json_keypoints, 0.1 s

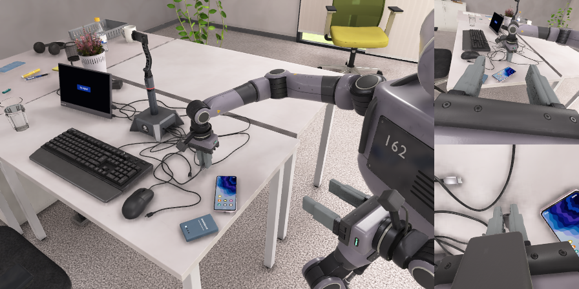R 455 -487 33, -7 -6 -100, -64 77 0, 13. L 364 12 292, 29 -95 -8, -96 -29 1, 65. Camera 692 398 752, -25 -78 -58, -95 33 -3
{"right": {"points": [463.6, -479.5, 152.6, 465.7, -499.3, 33.1, 444.8, -474.1, 33.1]}, "left": {"points": [328.7, 126.3, 302.2, 323.4, -0.5, 292.9, 404.1, 24.4, 291.8]}}

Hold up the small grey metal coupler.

{"right": {"points": [458.5, -465.6, 168.3, 458.7, -479.0, 48.6, 444.3, -465.1, 48.7]}, "left": {"points": [333.7, 89.5, 275.9, 340.2, -33.2, 263.8, 395.4, -16.6, 263.1]}}
